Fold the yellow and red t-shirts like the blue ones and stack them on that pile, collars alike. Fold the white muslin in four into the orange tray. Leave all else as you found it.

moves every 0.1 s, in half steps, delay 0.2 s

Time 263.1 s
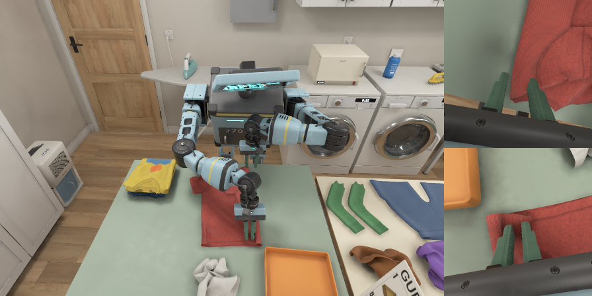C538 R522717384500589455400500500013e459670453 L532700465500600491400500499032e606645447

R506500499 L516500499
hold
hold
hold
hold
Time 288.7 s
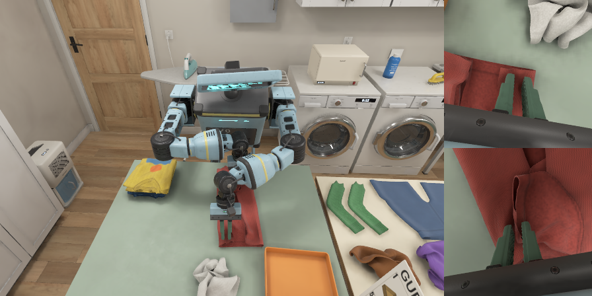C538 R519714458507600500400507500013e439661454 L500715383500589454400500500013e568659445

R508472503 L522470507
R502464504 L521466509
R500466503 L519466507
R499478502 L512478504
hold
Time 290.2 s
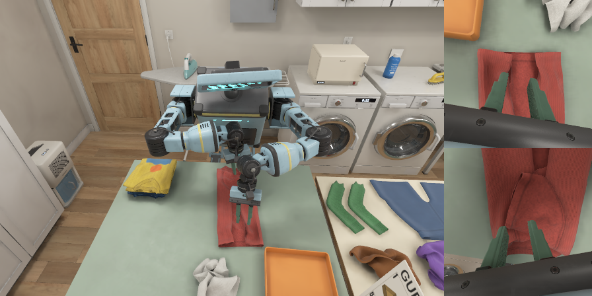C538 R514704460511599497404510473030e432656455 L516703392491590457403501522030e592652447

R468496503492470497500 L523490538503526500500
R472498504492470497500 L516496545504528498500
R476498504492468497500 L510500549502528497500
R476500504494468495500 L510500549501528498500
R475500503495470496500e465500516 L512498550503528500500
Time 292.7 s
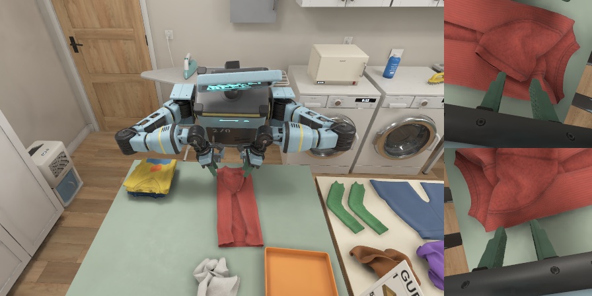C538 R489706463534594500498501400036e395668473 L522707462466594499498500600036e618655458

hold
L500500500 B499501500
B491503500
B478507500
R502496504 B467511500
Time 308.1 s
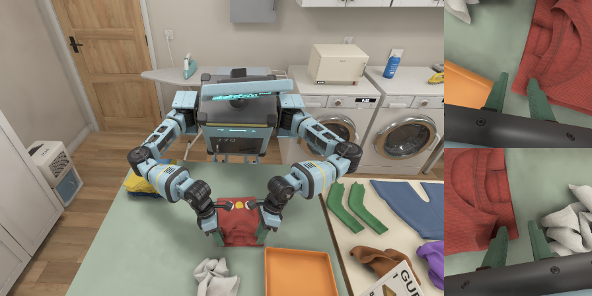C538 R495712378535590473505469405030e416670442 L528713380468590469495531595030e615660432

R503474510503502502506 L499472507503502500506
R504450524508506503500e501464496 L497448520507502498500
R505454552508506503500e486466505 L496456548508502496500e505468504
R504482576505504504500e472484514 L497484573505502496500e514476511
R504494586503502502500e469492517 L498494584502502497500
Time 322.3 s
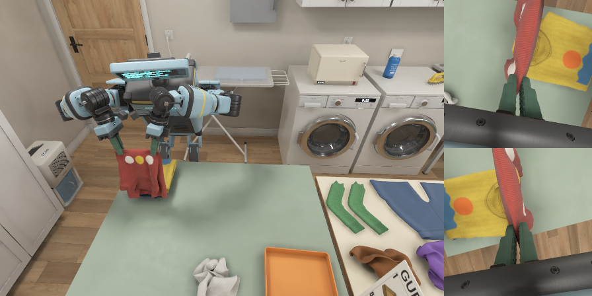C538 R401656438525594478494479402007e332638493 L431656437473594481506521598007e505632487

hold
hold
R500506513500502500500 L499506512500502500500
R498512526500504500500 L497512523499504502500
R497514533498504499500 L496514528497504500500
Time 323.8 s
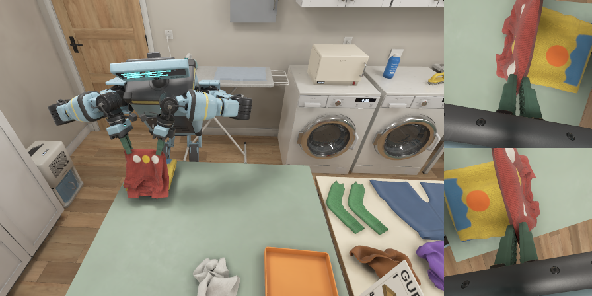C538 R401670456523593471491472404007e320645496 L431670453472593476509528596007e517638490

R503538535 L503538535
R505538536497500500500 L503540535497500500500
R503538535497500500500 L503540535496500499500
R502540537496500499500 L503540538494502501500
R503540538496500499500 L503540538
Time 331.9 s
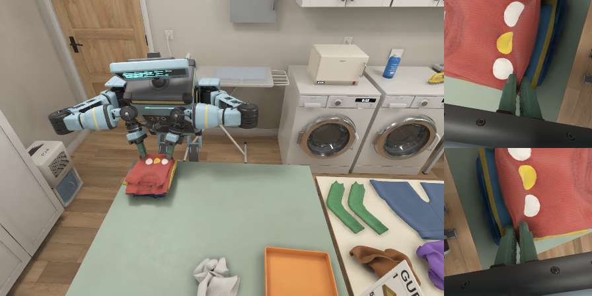C538 R403700483523590462492463408007e314658498 L432699480471590467508537592007e526649492

R500510513 L500508513
R501508511 L500508513
L501506508
R500502503
hold
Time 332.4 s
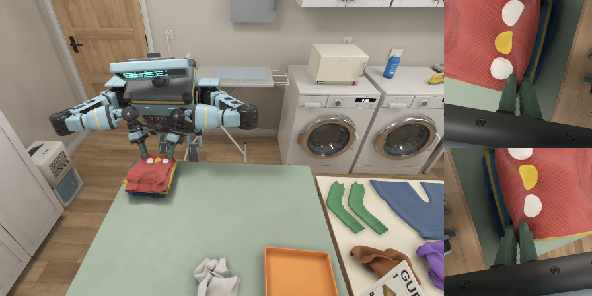C538 R403701486523589462492463408007e314659497 L433702483471590466508537592007e526650491

hold
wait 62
R500500500500500500503 L500500500500500500503
hold
R502500501500500500510 L500500500500500500508
hold
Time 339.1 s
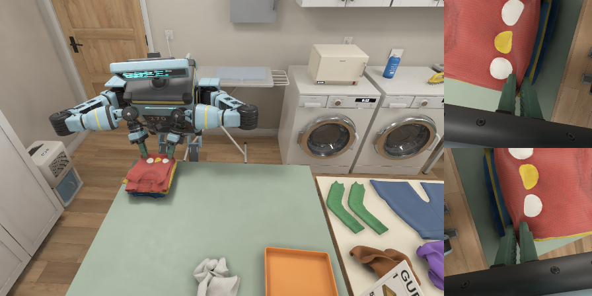C538 R403702486523590462492463408009e314659497 L433702483471590466508537592010e526650491

hold
L499498502
R499500502
L500500500
hold
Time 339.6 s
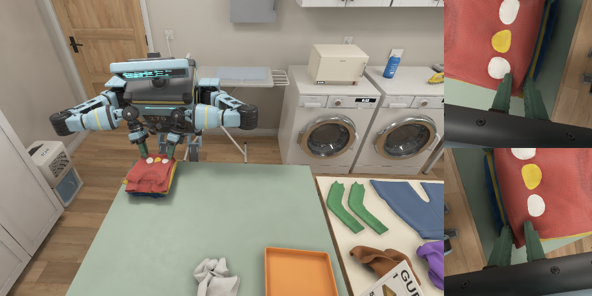C538 R403702486523590462492463408019e315659497 L433701483471590466508537592018e526650491

hold
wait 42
R500500500500500500509 L500500500500500500510
hold
hold
hold
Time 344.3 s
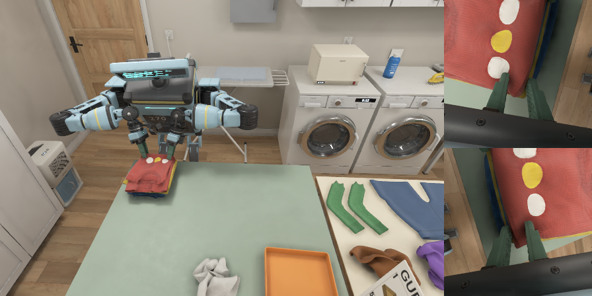C538 R403702486523590462492463408028e314659497 L433702483471590466508537592028e526650491

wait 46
R500494500 L500494503
R499484504504500501500 L502484504506500499500
R498474506508500499500 L504476505508500499500
R498472506510500497500 L504472505508500499500
R494466501510500500500 L507466501510500497500
R483450487512500504500 L514450485511498496500
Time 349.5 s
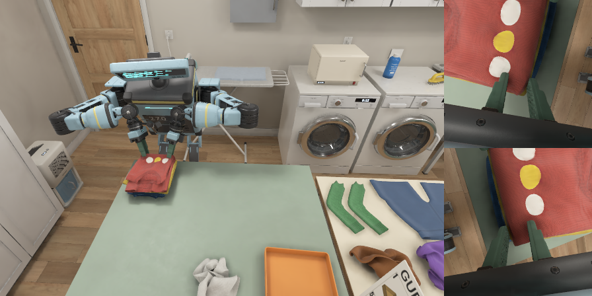C538 R403699487523591464492465407028e314657497 L433699484471591469508534594028e526649492

R474436475514500505500 L521438473513496493500e507464513
R470432470515500504500 L524430468513496493500
R474442475512500504500 L521440473511496493500
R487468487508500503500 L511468486
L502492497503500500500
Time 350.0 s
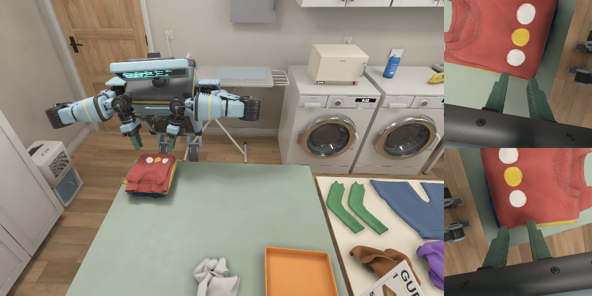C538 R398685483521595475493476403028e312650500 L437684480476595479508524597028e528641495

hold
hold
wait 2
B501501500
B502504500
B504508500
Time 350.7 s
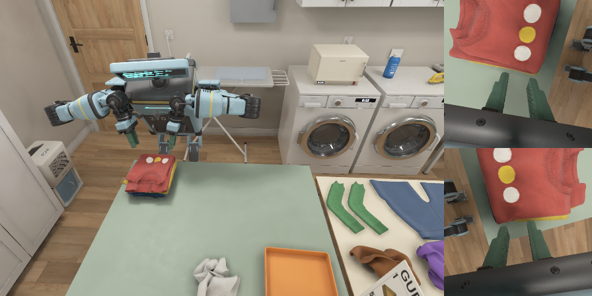C538 R396680481519596478493479402028e312649500 L439680478477596482507521598028e528640495

R501500498 B506512500
B507516500
B509519499
B511522499
B512524500
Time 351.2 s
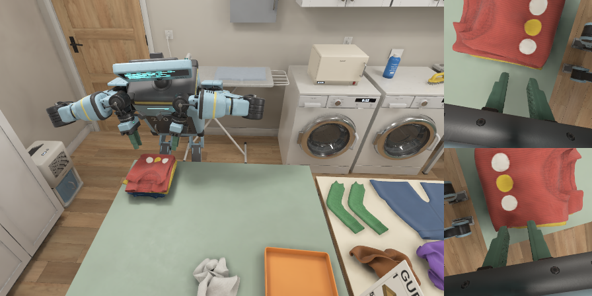C538 R401680479519596478493479402028e317649497 L443680476477596481507521598028e532640492

B513527500
B514530500
B516532499
B517534499
B518535499
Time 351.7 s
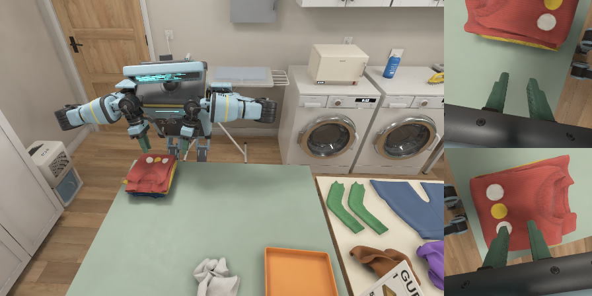C538 R414680471519596478493479402028e330649490 L456680468477596481507521598028e546640485

B518537500
B518538500
B519539499
B519540499
B519540499
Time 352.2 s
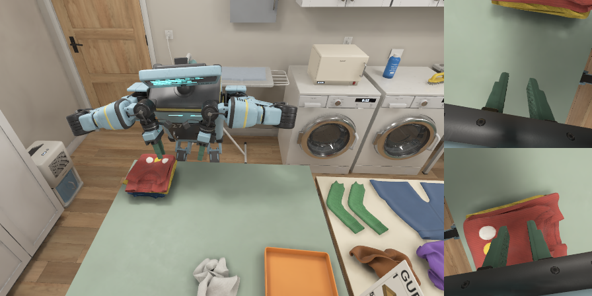C538 R432680461519596478493479402028e348649479 L475680457477596482508521598028e564640474

B519539499
B519538499
B519537500
B518536500
B517535500
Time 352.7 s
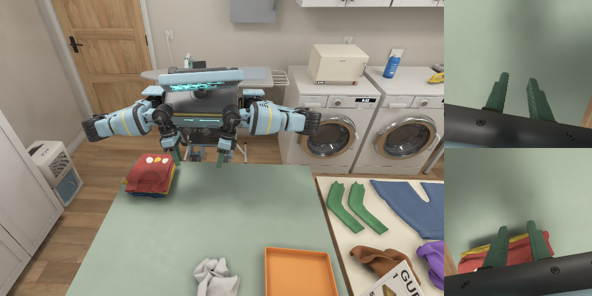C538 R453680449519596478492479402028e368649468 L495680446477596482508521598028e584640462

B516533499
B515530499
B513528499
B512525500
B511522500
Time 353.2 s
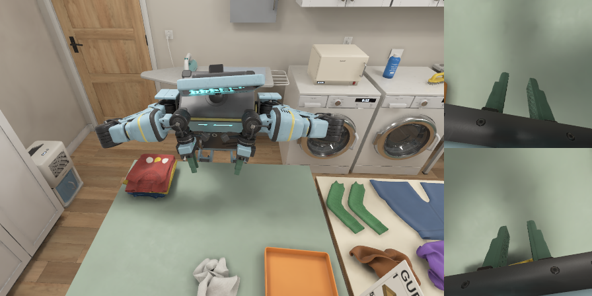C538 R470680439519596478492479402028e386649458 L513680435477596482508521598028e602640451

B510520500
B508516500
B506513500
B504509500
B503505499
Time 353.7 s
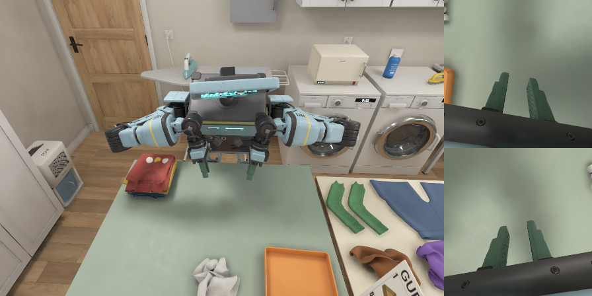C538 R481681432519596478492479402028e397649452 L524681429477596482508521598028e613640445

B503502500
B510504500
B522507500
B530510499
B527509500
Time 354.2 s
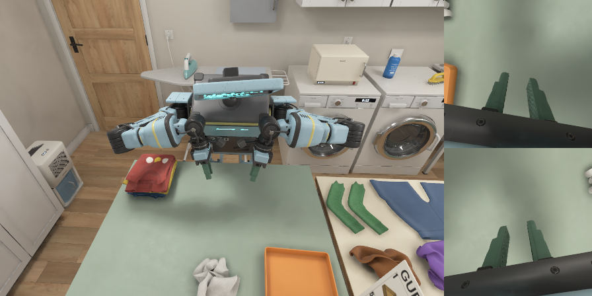C538 R484680430519596478492479403028e400649449 L526680427477596481508521597028e616640442

B514505500
L498496509498500499500
hold
hold
hold
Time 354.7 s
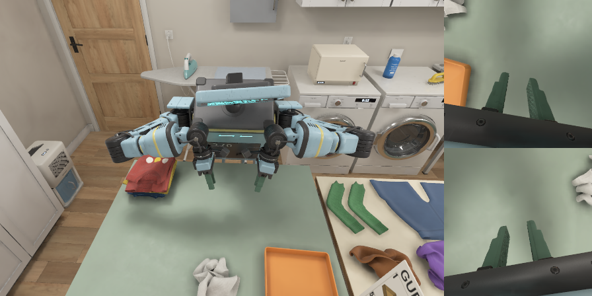C538 R487681419519596478492480402028e402649438 L529681415477596482508520598028e618640431

hold
hold
hold
hold
hold
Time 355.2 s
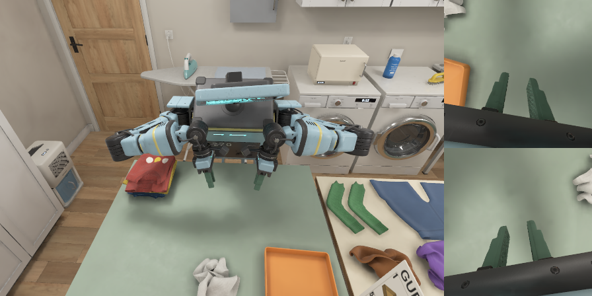C538 R486680420519596478492479403028e402649439 L529680416477596481508521597028e618640432

R500502500 L500502500
Re499498502 Le500496500
R500502500e498492503 L500502500e502492501
Re496488505 Le502486501
Re496486505 Le502484501
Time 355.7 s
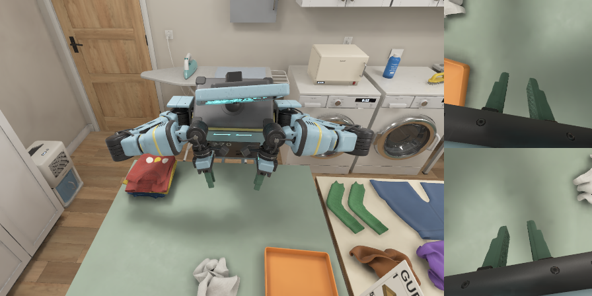C538 R486681420519596478492479403028e402649439 L529681416477596482508521597028e618640432

Re495480506 Le503478502
Re497482508 Le502480504
Re497480508 Le502478504
Re497480508 Le502478504
Re497480508 Le502478504
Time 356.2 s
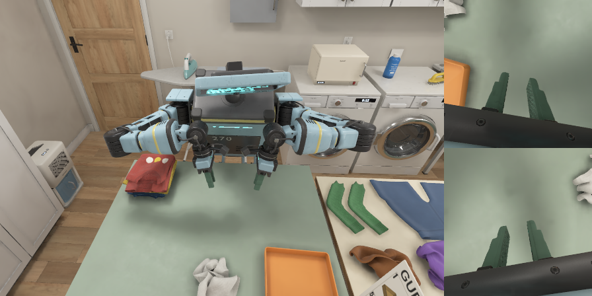C538 R486681419519596478492479403028e401644441 L529681416477596481508521597028e618635432

R500500500e497484508 L502500501e500482503
R499498502e498488506 L502498501e499490504
Re499492504 Le500492500
hold
hold
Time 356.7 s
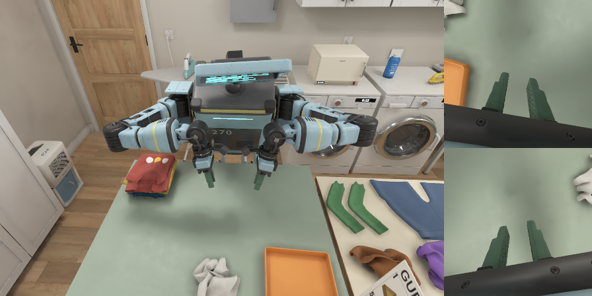C538 R486680419519596478492479403028e401639442 L529680416477596481508521597028e619630433

hold
R492510468502500497500 L482510471503500502500
R482524438503498492503 L467524442507502508500
R476532426505498491500 L459532428508502509500
R476530426506498489504 L459528428507500508503
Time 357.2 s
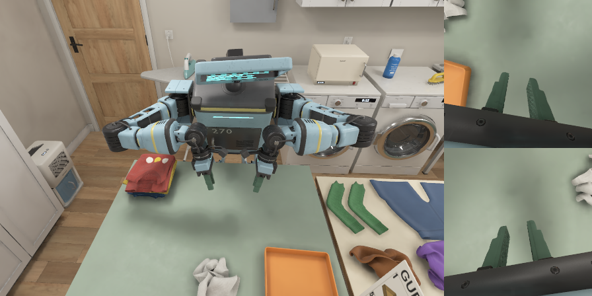C538 R486682416521596480492481402028e400640443 L527682412476596483508519598028e618630432

R479528428505498491500 L460526431507500508500e457518477
R479528428505498491500 L460526431507502508500
R479528428505498491500 L458528430505502509500
R479530428505498491500 L460530431505500509500
R484532432505500491500 L462530438507500508500
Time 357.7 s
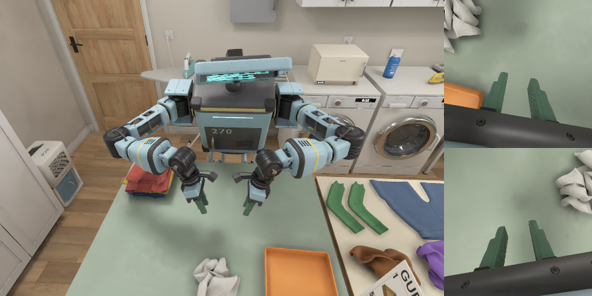C538 R480690396530594486492487401033e399648444 L516690393468594491508512599031e607637426

R489534439503500492500e521516486 L466530446505500506500
R491534443503500492500e524514486 L466530449504500505500
R491534443503500492500e527518485 L465530450504500505500
R490536441503500492500e532520484 L465530450504500505500
R490538441503500492500 L467534452504500505500
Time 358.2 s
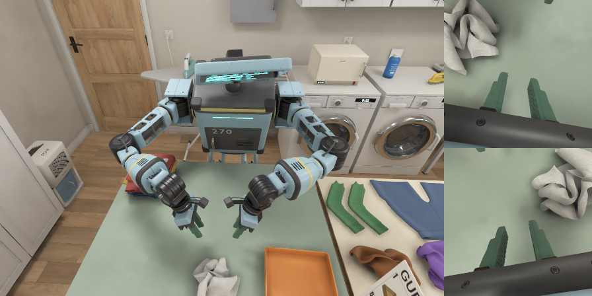C538 R477699378538592490492493401033e404654441 L506698377462593496508507599031e594646421

R492534441502500491500 L466530449504500505500
R493534447503500492500 L468530453504500505500
R494520468 L479516471
R497506488 L493506489
hold
